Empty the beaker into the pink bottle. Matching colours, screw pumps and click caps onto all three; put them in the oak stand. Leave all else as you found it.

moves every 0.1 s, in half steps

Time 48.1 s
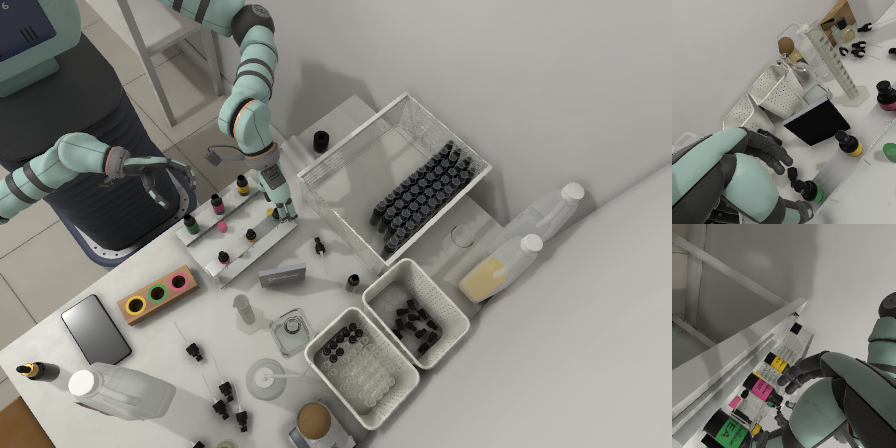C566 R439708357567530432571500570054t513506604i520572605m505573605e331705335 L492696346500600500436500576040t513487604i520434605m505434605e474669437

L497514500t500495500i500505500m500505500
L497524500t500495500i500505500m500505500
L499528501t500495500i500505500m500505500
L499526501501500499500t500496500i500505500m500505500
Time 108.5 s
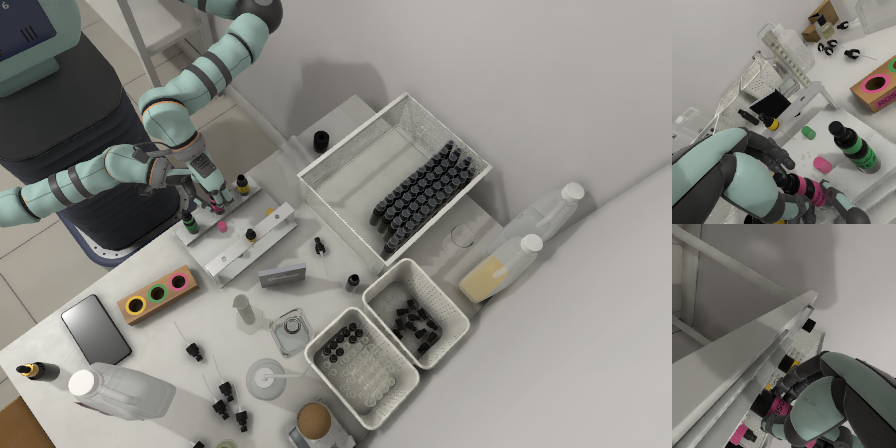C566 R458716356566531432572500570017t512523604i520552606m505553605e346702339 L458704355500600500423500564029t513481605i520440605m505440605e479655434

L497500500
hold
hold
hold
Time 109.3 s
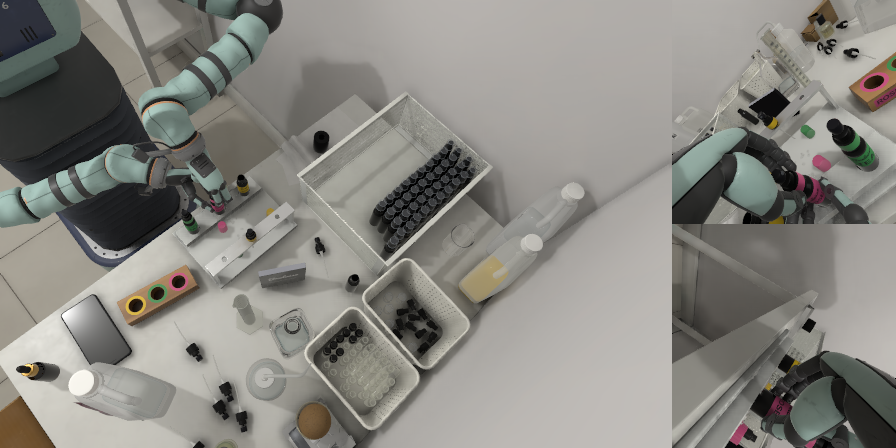C566 R458716356566531432572500570017t512523604i520552606m505553605e346702339 L458705355500600500423500564019t512476604i520444605m505444605e479655434

L497496500i500505500m500505500
L499496499t500502500i500501500m500505500
Lt501496499i499503499m500501499
L499496499500506500500t501489497i499504498m500502498
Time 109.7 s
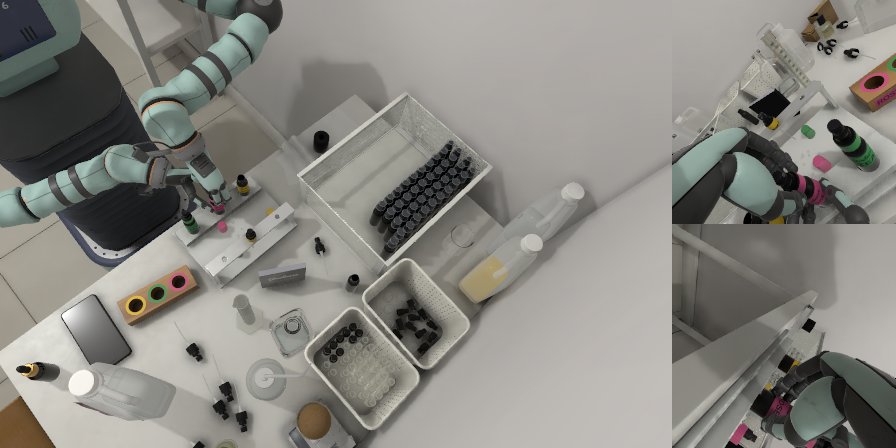C566 R458716356566531432572500570017t512523604i520552606m505553605e346702339 L458705355500600500423500564016t512477605i520447606m505448606e479655434

L497498500500542500500t502486496i499505498m500503498
L497498500500580500500t501490497i499504499m500503499
L499496501500596500500t501490498i499506499m500504499
L499496501500600500500t501490497i499507498m500505498
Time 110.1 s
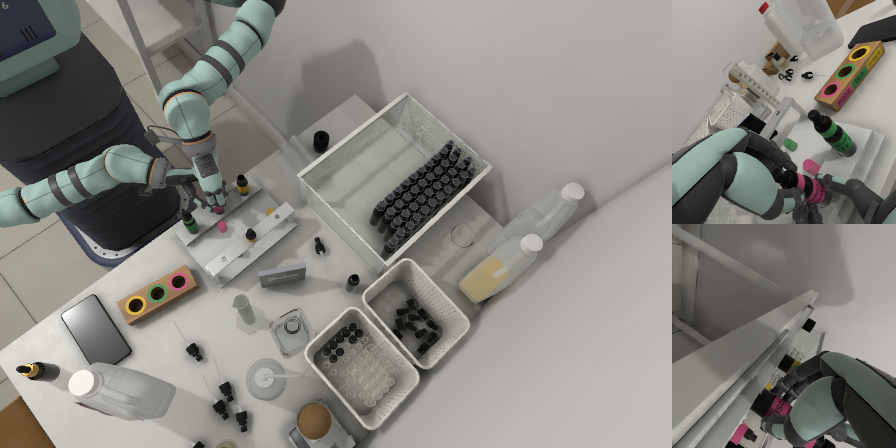C566 R458716356566531432572500570017t513523604i520552606m505552605e346702339 L458705355500600501463499593014t513474604i520446606m505448605e480652444

L499496501500602500500t501488497i499508498
L497496500499600501500t501487496m500505498
L499496499499600501500
Rm500487495 L500496497500600500500
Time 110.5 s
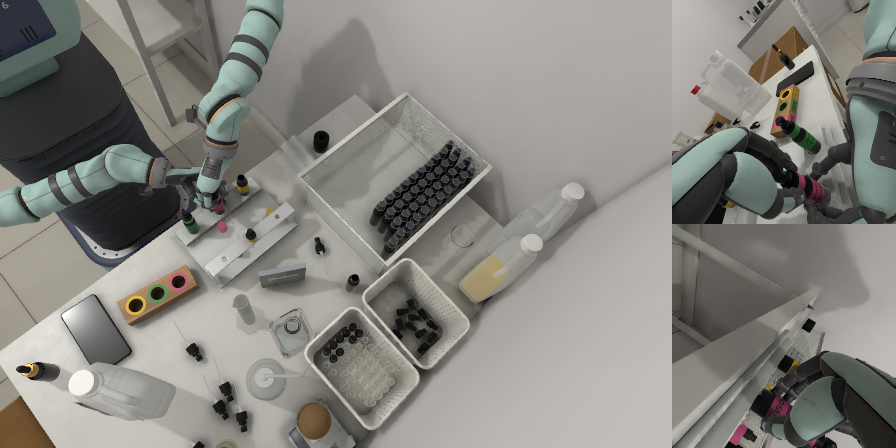C566 R458716356566531432572500570017t513523604i520552606m505552605e346702339 L458705355501600501536499593014t513474604i520447606m505448605e481647446

R499496499 L499496499500600500500
L496496502501602501500
L494496500501602501500
L494496500499594501500
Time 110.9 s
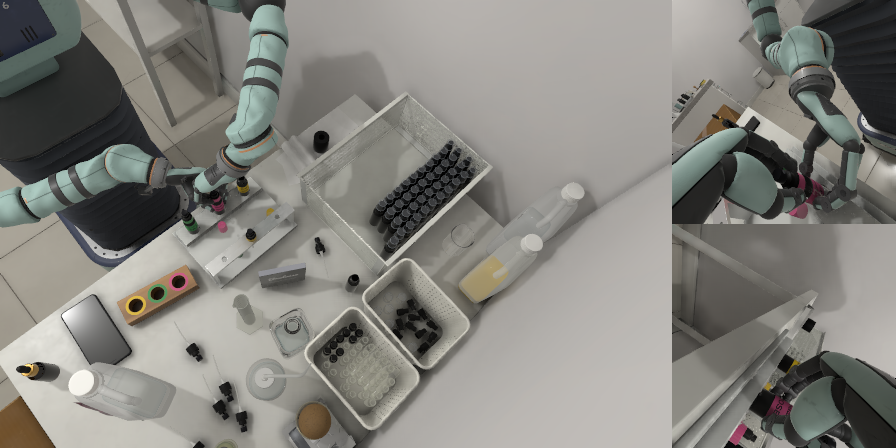C566 R458716356566531432572500570017t512523604i520552606m506553605e346702339 L459705355500600500591499542014t513474604i520447606m505448605e480651434

L494496500500558500500
L496494502501520499500
hold
L497496500
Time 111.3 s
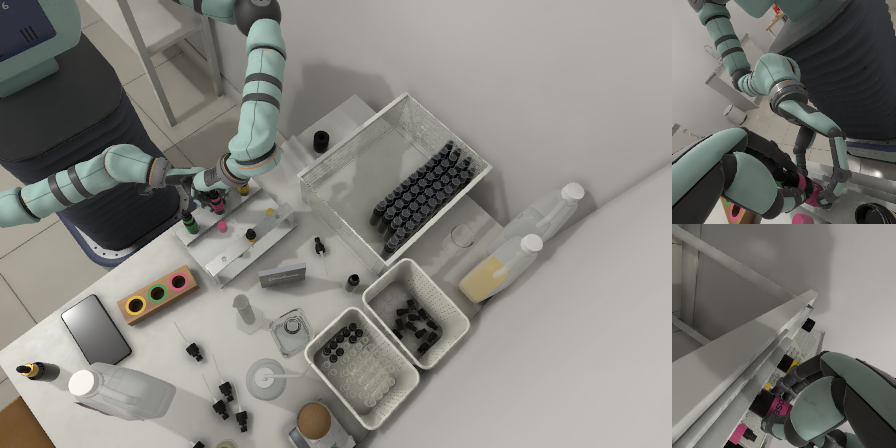C566 R458716356566531432572500570017t512523604i520552606m506553605e346702339 L458705355500600500598500517014t513474604i520447606m505448605e478651428

hold
Lt500491497i499506498m500503499
Lt500497499i500502499m500501499
Lt500501500i500499500m500499500
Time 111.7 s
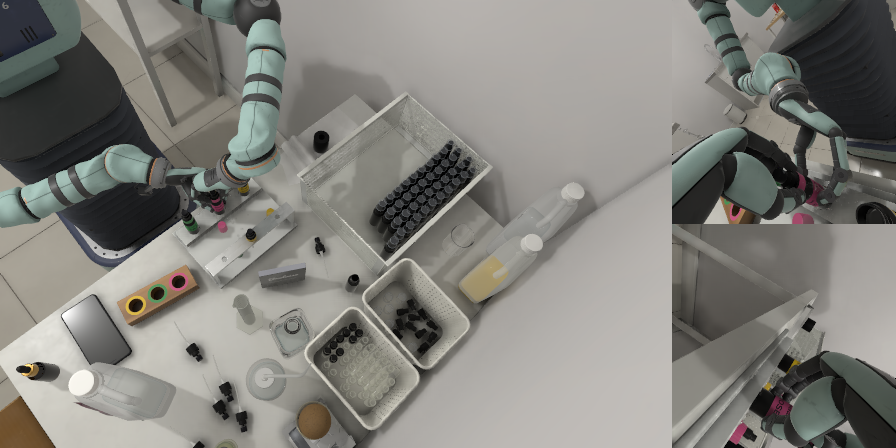C566 R458716356566531432572500570017t512523604i520552606m506553605e346702339 L458705355500600500598500518015t513475604i520447606m505448605e478652428

Lt500501500i500498500m500498500
Lt500501500i500498500m500498500
Lt500502500i500497500m500497500
Lt500505500i500494500m500494500
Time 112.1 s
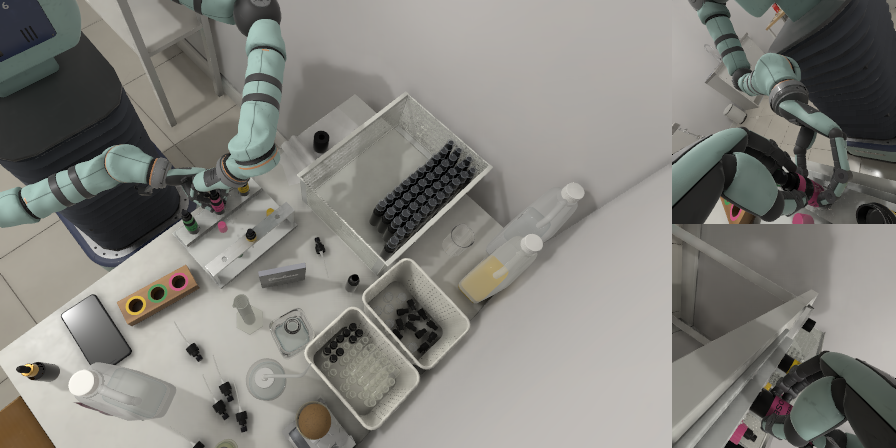C566 R458716356566531432572500570017t512523604i520552606m506553605e346702339 L458705355500600500598500518020t513477605i520444606m505446605e478651428

Lt500506500i500495500
Rt504531487m498486493 Lt500504500i500497500
hold
hold
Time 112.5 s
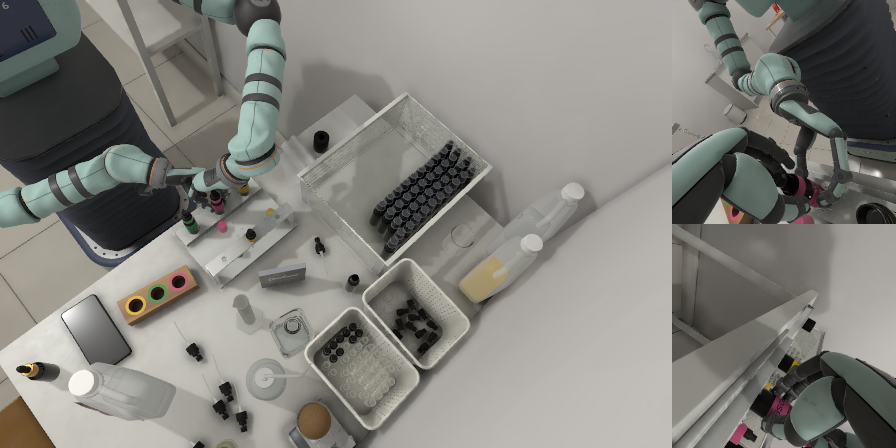C566 R458716356566531432572500570017t512523604i520552606m505553605e346701339 L458705355500600500598500518029t513482605i520440606m505441605e478651428

Lt500499500
L496496502499498499500
L496498502493492493500
L497498503487482488500
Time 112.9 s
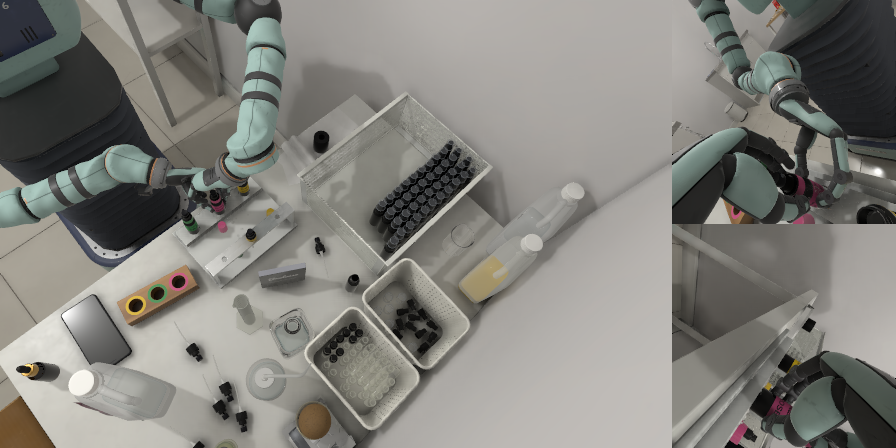C566 R458716356566531432572500570017t512523604i520552606m504553605e346701339 L458705355501600499598499519029t513481605i520440606m505441605e479652430

L494496503482476487500
L494496503479474484500
L494498503481474483500
L494498503481474483500
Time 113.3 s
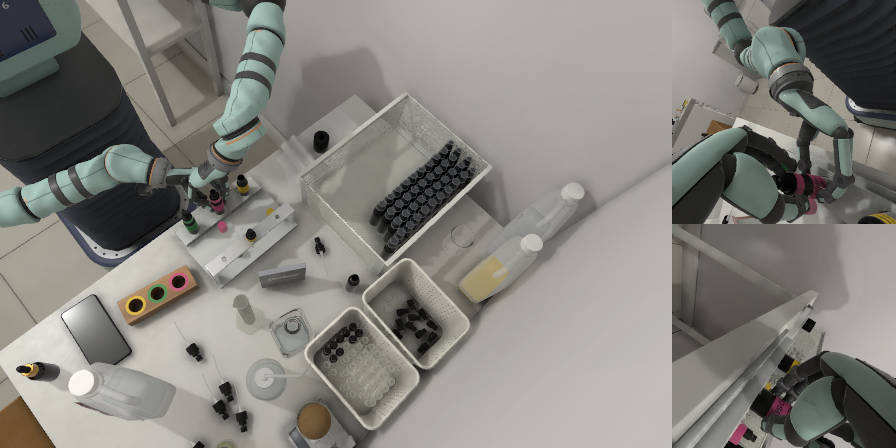C566 R458716356566531432572500570017t512523604i520552606m504553605e346701339 L458705355516598486592491539029t513481605i520440606m505440605e480651440

L493498502479474484500
L493500502479474484500
L494500503481474483500
L494498503481474483500
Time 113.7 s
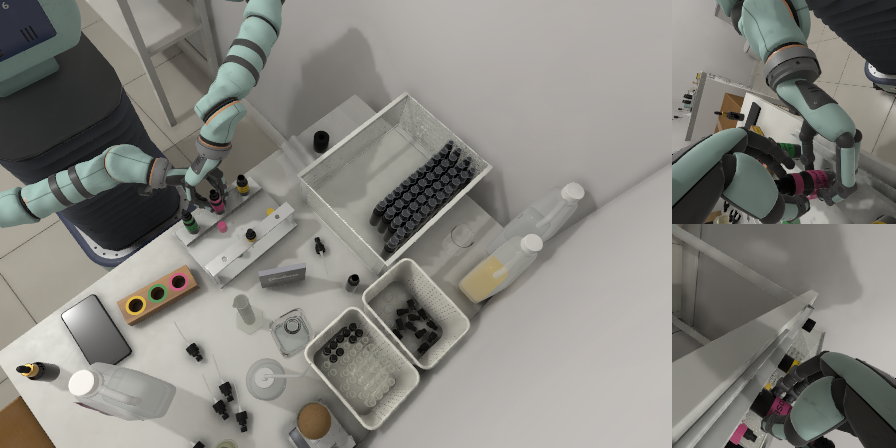C566 R458716356566531432572500570017t512523604i520552606m504553605e346701339 L458705355530593477582488556029t513481605i520440606m505440605e480652447

L493498502479474484500
L494498500479474484500
L494500500481474483500
L493500499481474483500
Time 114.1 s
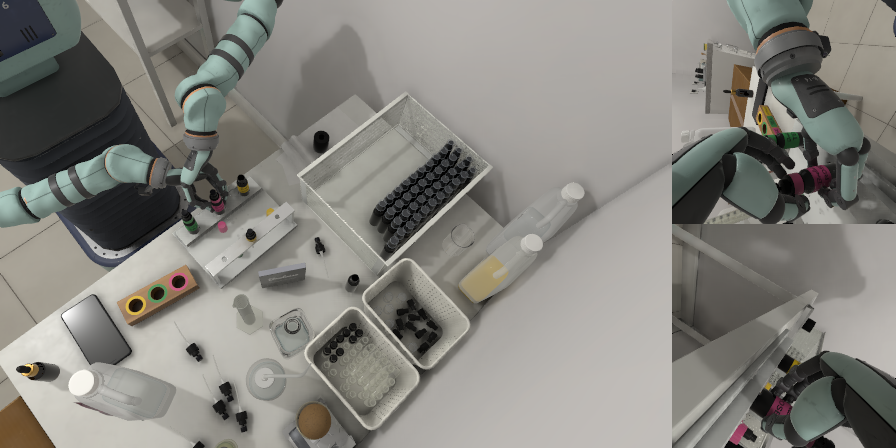C566 R458716356566531432572500570017t512523604i520552606m504553605e346701339 L457705355548583471565488575029t513481605i520440606m505440605e479657451

L493498499479474481500
L494498500479474481500
L494500500481474483500
L494498500481474483500
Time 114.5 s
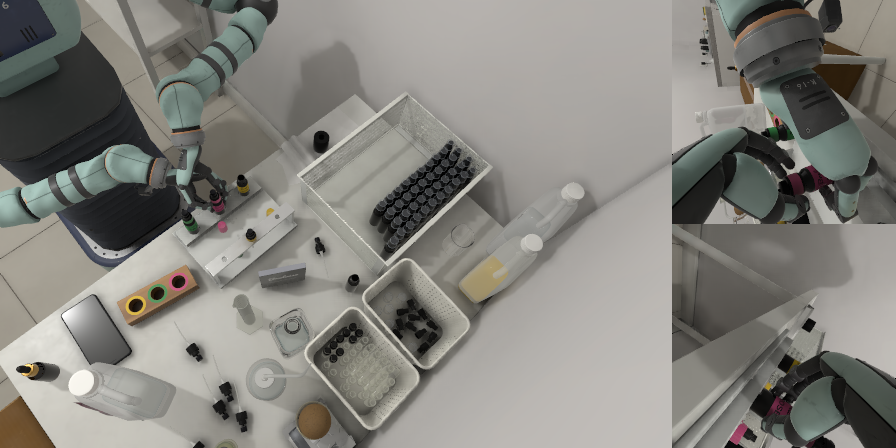C566 R458716356566531432572500570017t512523604i520552606m504553605e346701339 L457705355563572471548493587029t513481605i520440606m505440605e474669453

L496500499481474483500
L496500499484478485500
L494498500490488491500
hold
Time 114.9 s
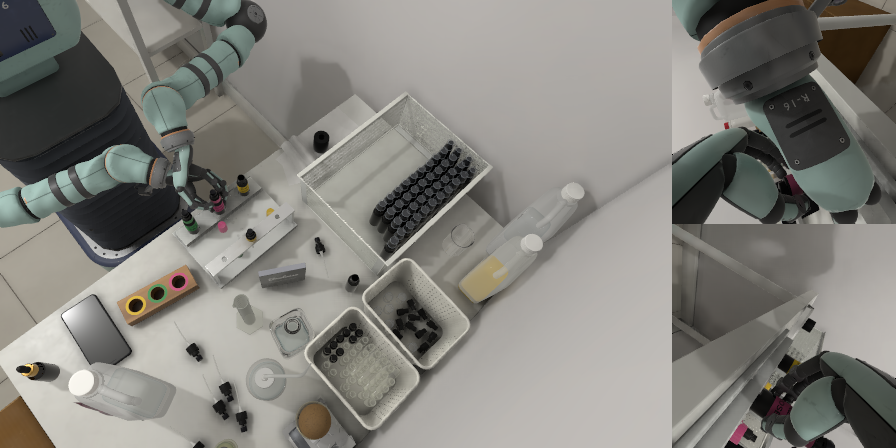C566 R458716356566531432572500570017t512523604i520552606m504553605e346701339 L457705355574562474534500594029t513481605i520440606m505440605e468680452

hold
hold
L500498500t500495500i500506500m500504501
L501498499
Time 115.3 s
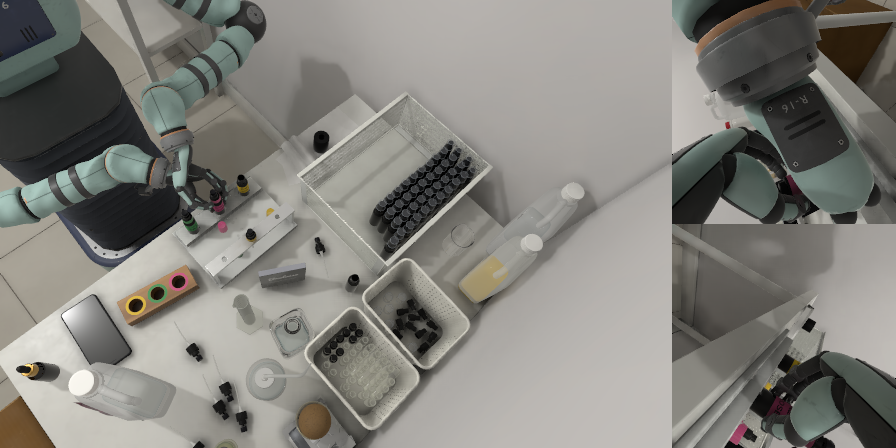C566 R458716356566531432572500570017t512523604i520552606m504553605e346701339 L457706355574561473534500594027t513480605i520441606m505441605e468680452

Lt500495500i500506500m500505500
Lt500495500i500506500m500506500
Lt499500500i500506500m500506500
L497496500500502500500t500499500i500502500m500501500
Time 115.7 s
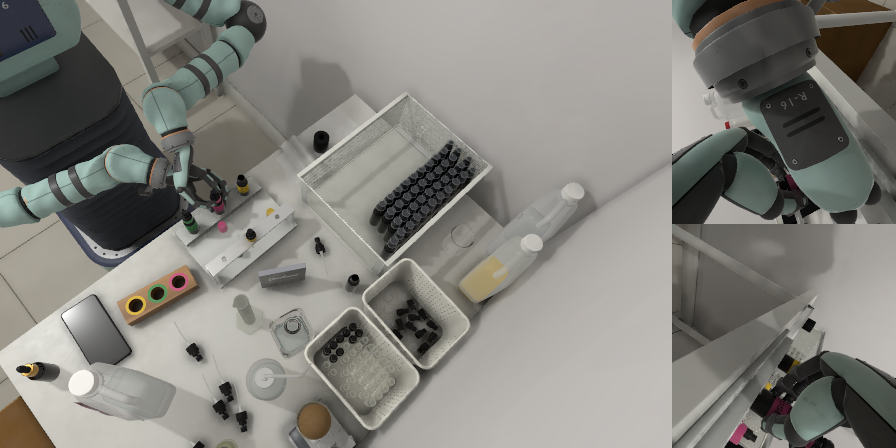C566 R458716356566531432572500570017t512523604i520552606m504553605e346701339 L457706355574561473534500594017t513477605i520447606m505447606e468680452

L499496501501516499500t501487496i499506497m500505497
L499496504501530499500t502475491i498511496m499509495
L500496506500536500500t503468486i497515494m499514493
L500498506500538500500t503470487
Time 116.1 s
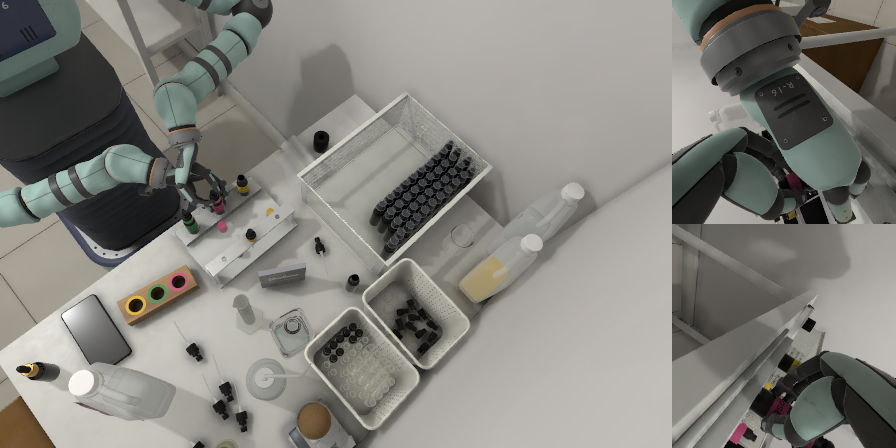C566 R458716356566531432572500570017t512523604i520552606m504552605e346701339 L457705355568561460550499586014t514474604i520448606m505447605e473672457

L502496504500540500500i497516494m500515493
L500496503501538501500
L499496501500522500500
Rt503531487i497481492 L499496501499508501500
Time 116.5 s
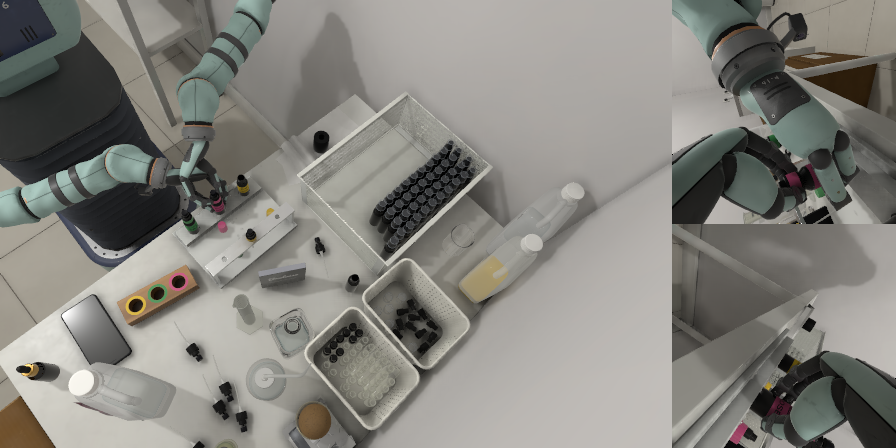C566 R458716356566531432572500570017t513523604i520552606m504553605e346701339 L458705356558561446569499572014t514474604i519448606m506447606e476661461

hold
hold
hold
hold
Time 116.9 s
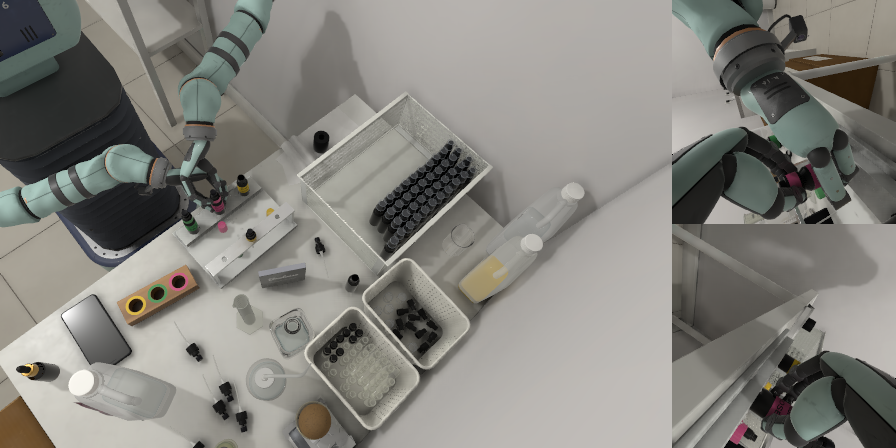C566 R458716356566531432572500570017t512523604i520552606m504553605e346702339 L458705356556562445570500571014t514474604i519448606m507447606e476661462

L497496497t501471487m498515492
hold
hold
hold
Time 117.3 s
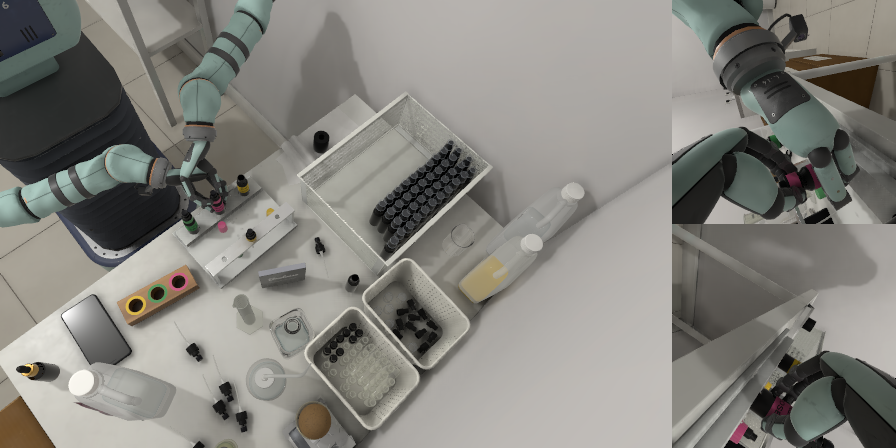C566 R458716356566531432572500570017t512523604i520552606m504552605e346702339 L458705355556562445570500571014t514474604i519448606m506447606e476661461

L499496501500518500500
L500496503501534499500
L500496503500538500500
L500496503500540500500t500471487
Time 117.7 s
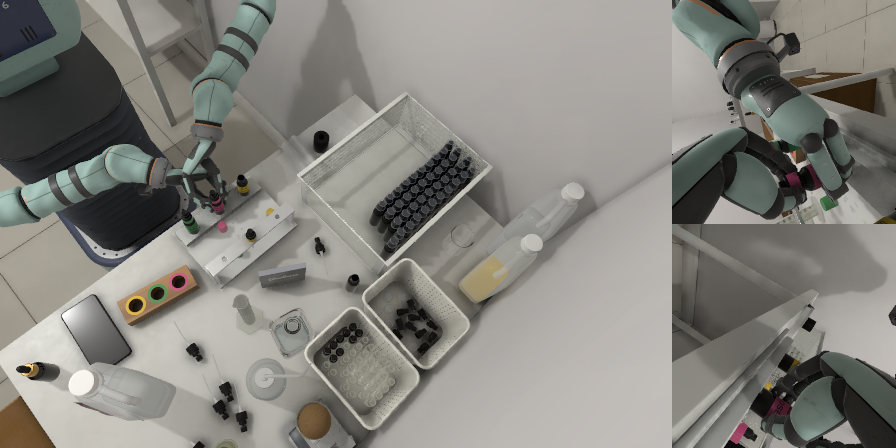C566 R458716356566531432572500570017t513523605i520552606m504552605e346702339 L457706356545562436582499557014t514474604i519448606m506447606e479651461

L501496501500540500500
L503496503499536501500
L501494501500524500500
hold
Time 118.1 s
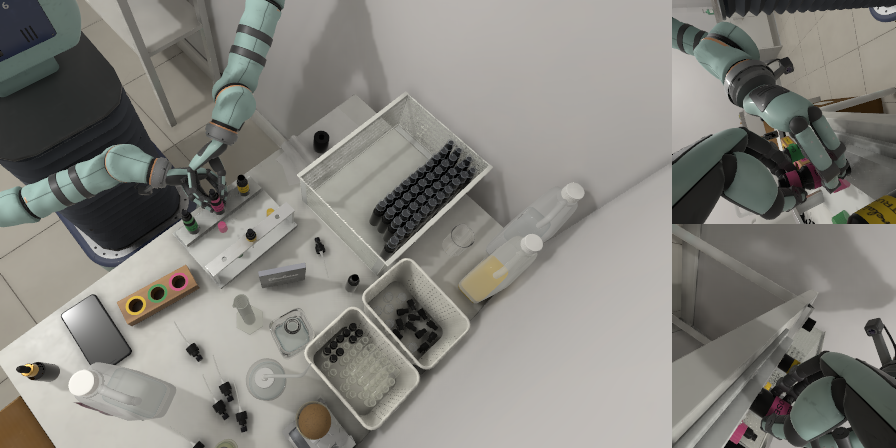C566 R458716356566531432572500569017t513523604i520552606m504552605e346702339 L458705356529562427593499536014t514473604i519447606m506447606e482635454

L496496502500502500500
hold
hold
hold
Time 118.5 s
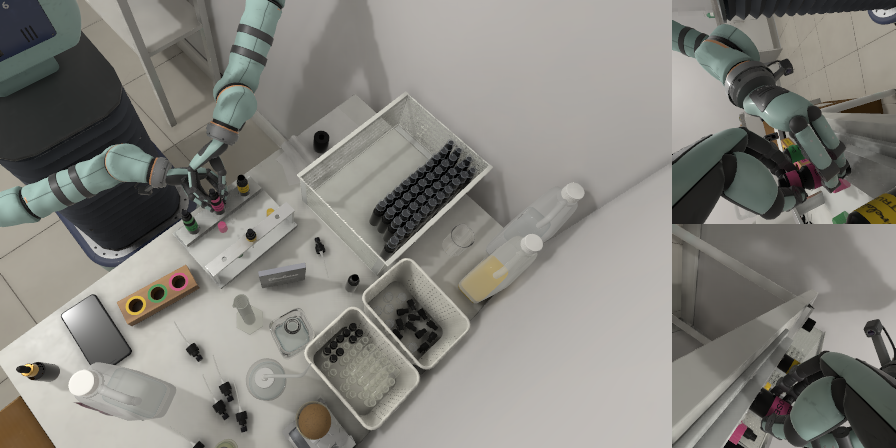C566 R458716356566531432572500570017t513523604i520552606m504552605e346702339 L458705356528562426593500535014t514473604i519447606m506447606e482635453

Lt499472487
hold
L497496500
L497496500500504500500
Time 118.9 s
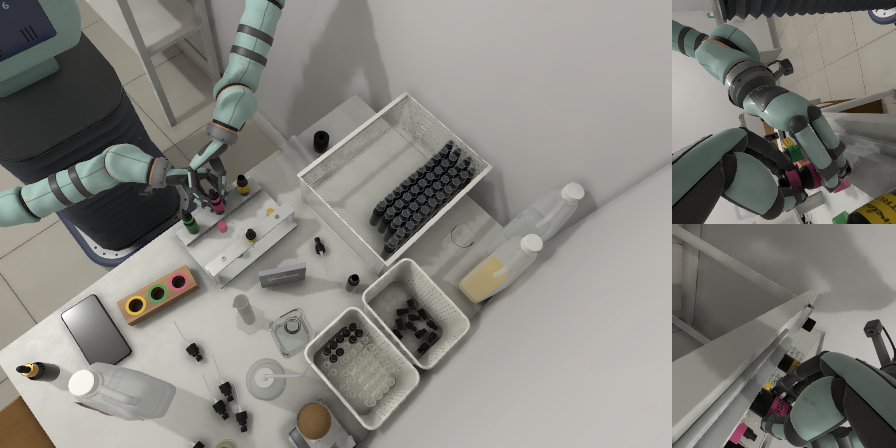C566 R458716356566531432572500569017t513523604i520552606m504552605e346702339 L458705356528562427594500535014t514473604i519447606m506447606e482635453

L497496500500514500500
L499496501500522500500
L500496500500526500500
Rt502531487 L500496500500528500500t498473488m498516491
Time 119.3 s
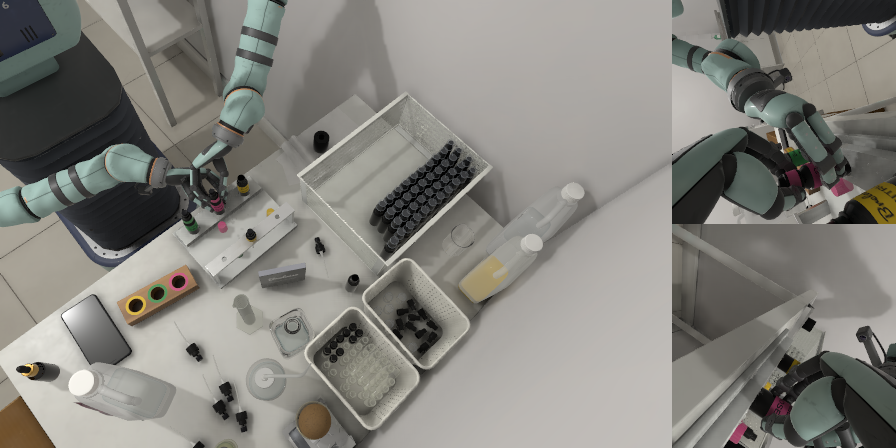C566 R458716356566531432572500569017t513523604i520553606m504552605e346702339 L458705356518562423597500523013t515473604i519446606m506447606e482628447

L501496501500528500500
L499496501500524500500
L497496500500514500500t497475488i499519492
L497496500500506500500
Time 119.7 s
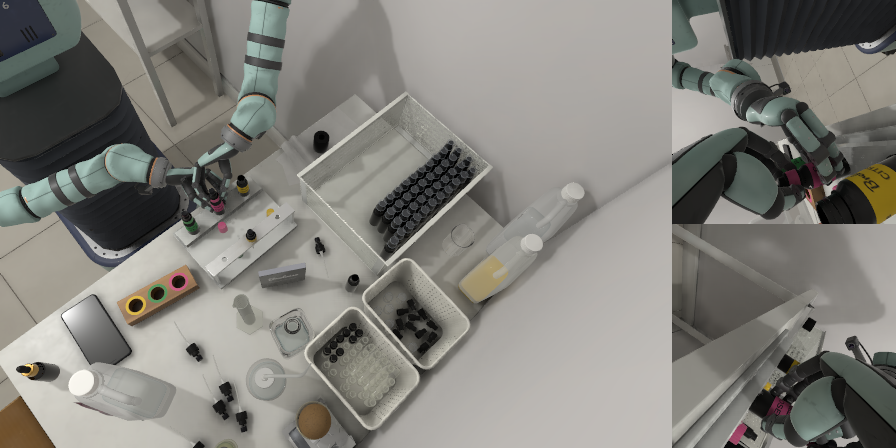C566 R458716356566531431572500569017t512523604i520553606m503552605e346702339 L458705356506562422600500507013t515472603i520446606m503448606e481625442

Lt496476489
Rt502530487m501485492 Li496518493m501515492
hold
hold
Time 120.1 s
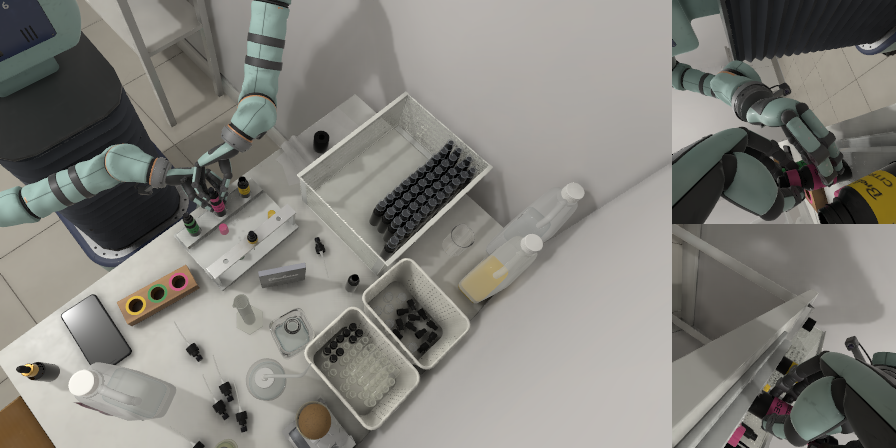C566 R458716356566531432572500569016t512524604i520552606m504553606e346702339 L458705356505562421600500507013t514472603i521446606m504448605e481625442

hold
hold
L497496500500518500500
L500496500501532499500
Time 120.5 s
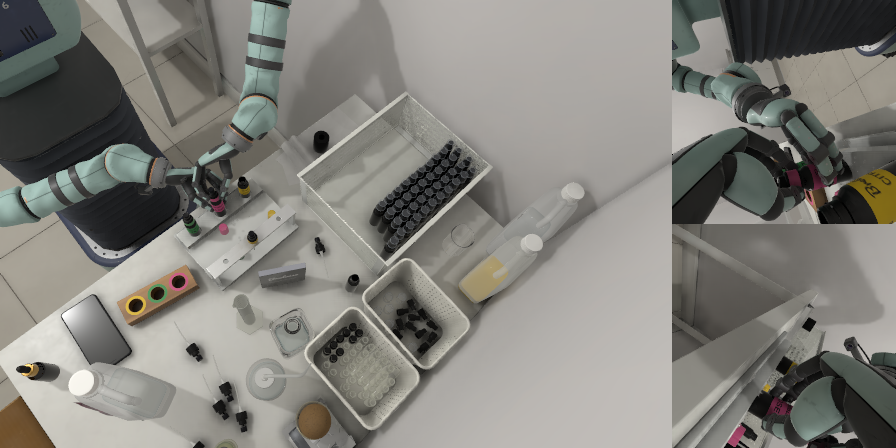C566 R458716356566531432572500569016t512524604i520552606m504553606e346702339 L458705356502561421600500502013t514472603i521446606m504448605e481624441

L500496500501524499500
hold
hold
Rt501528488i496481492m501484491
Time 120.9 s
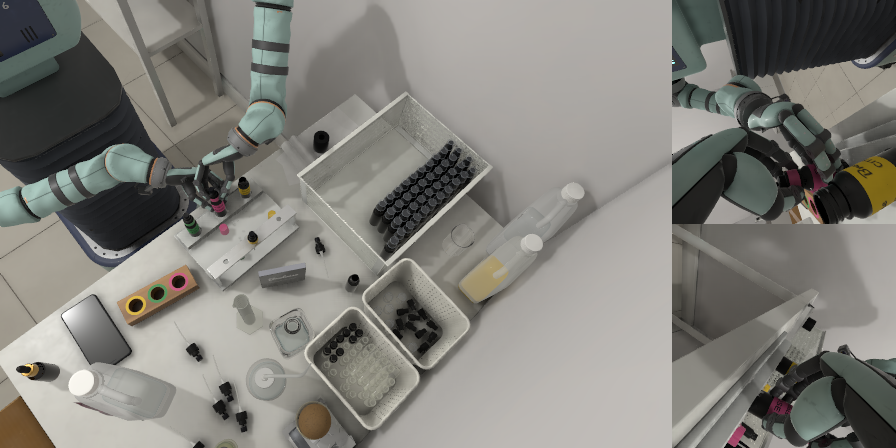C566 R458716356566531431572500569015t512525604i520552606m504554606e346702339 L458705356494562422600499492013t514472603i521446606m504448605e481624438

hold
Lt496476490
Rt503528488i500485493m498488494
Rt505525490i501492497m497489495 Lt504479493i498511496m500513494
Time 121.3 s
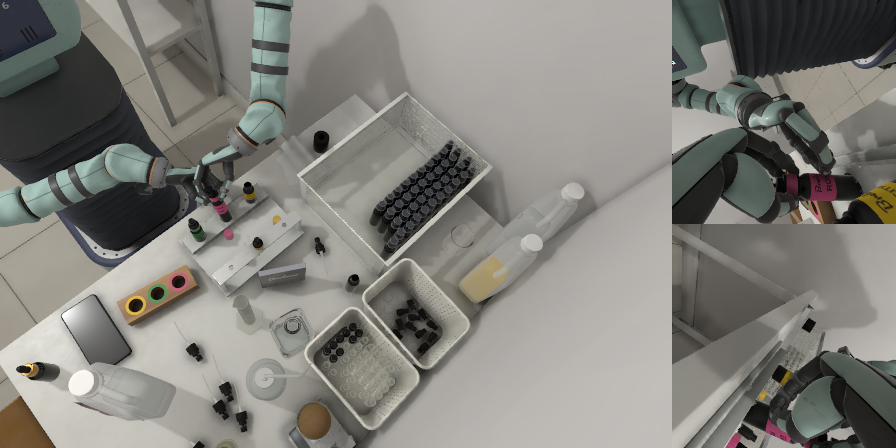C566 R458716356566531432572500570000t510536601i516540602m506545602e346702339 L458705356494562422600500492011t503473603i520452605m504448605e481624437

Rt505511496i502498500m498497499 Lt509481494i498506497m500512494
Rt505510496i501496499m499496499 Lt511481494i498505498
Rt502494504i502504502m500506503 Lt511478493i498506498
Rt501496504i501501502 Lt511475491i498509496m500514493
